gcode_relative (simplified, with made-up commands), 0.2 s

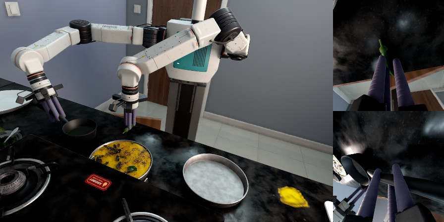R 611 -499 37, 14 45 -88, 24 -88 -41, 32. L 544 -218 16, -1 0 -100, -26 -96 0, 21. Camera 1270 8 518, -87 -9 -49, -15 98 10

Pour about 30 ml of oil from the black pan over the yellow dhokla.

T1 G91 G1 X0.1 Y0.1 Z0.0 A0.0 B0.0 C0.0 S22.4
T2 G91 G1 X0.0 Y0.1 Z0.0 A0.0 B0.0 C0.0 S20.5
